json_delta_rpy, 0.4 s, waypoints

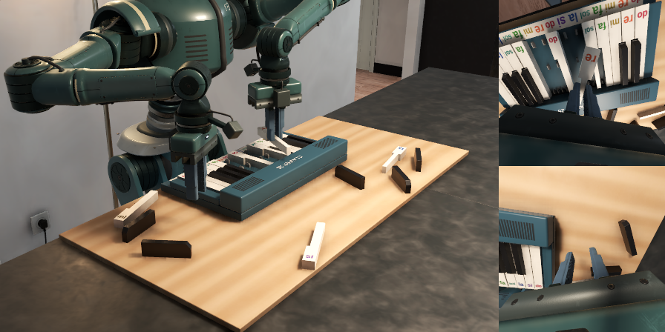R 412 -374 95, 1 -1 -100, 35 -94 2, 30. L 373 -74 108, 0 1 -100, 46 89 1, 9. Base. Camera 1138 -1120 587, -57 72 -40, 78 62 -1

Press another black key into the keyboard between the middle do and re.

{"right": {"position": {"x": 23.9, "y": -96.2, "z": -7.6}, "rotation": {"roll": 0.5, "pitch": 0.6, "yaw": 11.6}}, "left": {"position": {"x": -37.7, "y": -56.0, "z": -5.0}, "rotation": {"roll": -0.6, "pitch": -0.5, "yaw": 26.4}, "grip": 0.00}, "base": {"forward": 0.0, "left": -0.1, "turn_left": 0.0}}
